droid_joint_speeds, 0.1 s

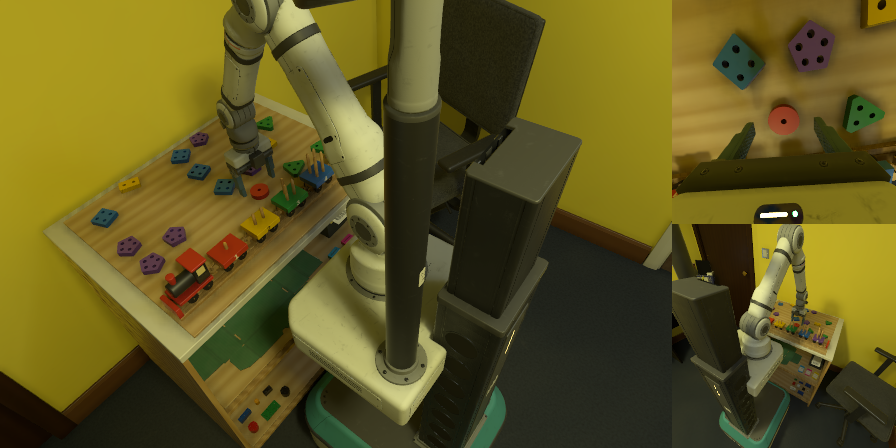R joints 7 31 120 0 29 -1, 510 -54 810, 0 0 -100, -11 -99 0, 84. Torso joints 444. Base. Camera -268 459 1620, 47 -48 -74, -77 -63 -9

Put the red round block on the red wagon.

[-0.01, 0.09, 0.00, -0.01, -0.09, 0.01, 0.23, -0.001, 0.000, 0.000, 0.00]
